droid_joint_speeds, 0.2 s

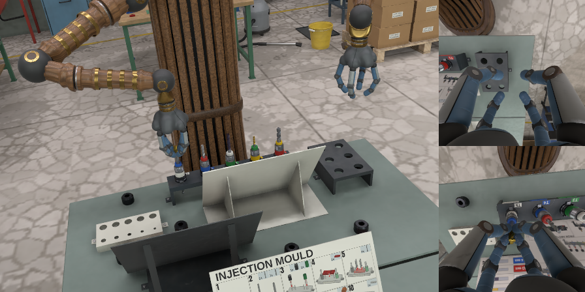R joints 61 76 -121 136 58 -80 42, 417 -201 1033, 0 0 -100, 77 64 0, 8, tips 0 -14 178, 14 0 177, 0 14 178, -14 0 177. L joints 94 106 -120 131 83 -57 -10, 397 520 1128, 1 0 -100, -71 71 0, 58, tips 0 39 179, 39 0 179, 0 -38 179, -39 0 178. Torso joints 560. Base. Camera 1788 -272 1884, -84 14 -53, 23 97 -10

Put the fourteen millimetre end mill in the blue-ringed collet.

[0.00, -0.09, -0.13, -0.11, -0.14, 0.07, -0.03, 1.00, 0.000, 0.000, 0.000, 0.000, 0.000, 0.000, 0.000, 0.000, 0.000, 0.000, 0.000, 0.000, 0.00, 0.00, 0.00, 0.00, 0.00, 0.00, 0.00, 0.71, 0.000, 0.000, 0.000, 0.000, 0.000, 0.000, 0.000, 0.000, 0.000, 0.000, 0.000, 0.000, 0.000, 0.000, 0.000, 0.00]
